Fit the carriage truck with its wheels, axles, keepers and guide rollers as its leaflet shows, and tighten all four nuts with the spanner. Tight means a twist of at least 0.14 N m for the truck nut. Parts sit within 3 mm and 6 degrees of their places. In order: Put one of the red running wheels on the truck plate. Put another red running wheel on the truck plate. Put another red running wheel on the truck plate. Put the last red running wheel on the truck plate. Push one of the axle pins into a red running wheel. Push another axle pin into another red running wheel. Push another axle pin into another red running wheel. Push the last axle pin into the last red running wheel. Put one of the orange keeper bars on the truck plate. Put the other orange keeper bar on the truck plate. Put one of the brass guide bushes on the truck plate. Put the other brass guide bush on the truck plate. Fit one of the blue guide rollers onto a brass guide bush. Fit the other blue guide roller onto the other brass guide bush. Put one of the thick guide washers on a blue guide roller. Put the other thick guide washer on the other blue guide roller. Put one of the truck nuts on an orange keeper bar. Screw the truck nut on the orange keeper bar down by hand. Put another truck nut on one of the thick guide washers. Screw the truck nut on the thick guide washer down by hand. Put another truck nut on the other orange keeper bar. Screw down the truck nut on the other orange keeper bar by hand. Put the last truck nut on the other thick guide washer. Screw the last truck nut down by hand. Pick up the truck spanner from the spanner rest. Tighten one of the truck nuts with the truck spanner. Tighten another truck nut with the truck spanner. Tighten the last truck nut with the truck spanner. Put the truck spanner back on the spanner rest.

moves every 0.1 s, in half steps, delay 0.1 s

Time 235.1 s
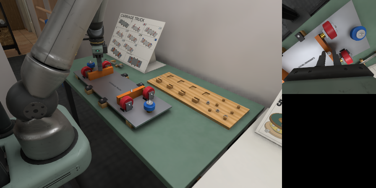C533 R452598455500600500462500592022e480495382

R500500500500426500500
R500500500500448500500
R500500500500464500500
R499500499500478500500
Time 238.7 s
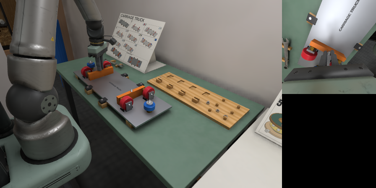C533 R451599455499600500454500411012e445483385

R501502501499596499500
R501502501500580500500
R501502501500560500500
R501502501500542500500
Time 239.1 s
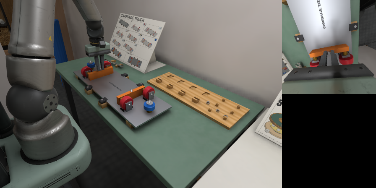C533 R451599455500600500411500454012e442483385

R501502501500530500500
R501502501500516500500
hold
hold
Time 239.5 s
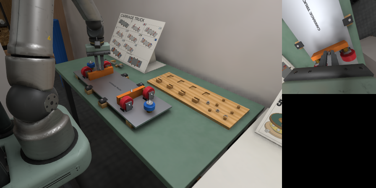C533 R451599455500600500406500467012e442483386

R500502500500500500510
hold
hold
R500500500
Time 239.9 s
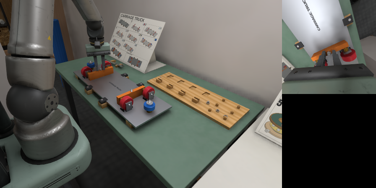C533 R452599455500600500405500467022e442483386

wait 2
R500486500
R501474499
R508470494500496500500
R521474490500492500500
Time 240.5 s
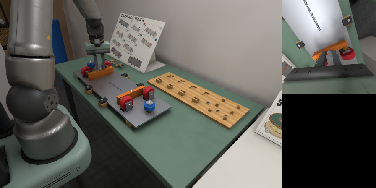C533 R452595455500600500406500467022e441482383

R546486475500482500500
R567496460500470500500
R580500453500464500500
R586502450500462500504
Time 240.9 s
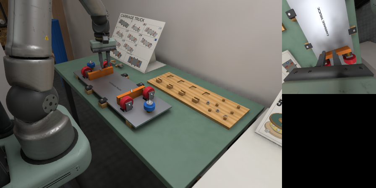C533 R464592448500600500413500451022e445480377

R590502451500462500500
R589502450499462499500
R589502450499462499500
R589502450500462500500
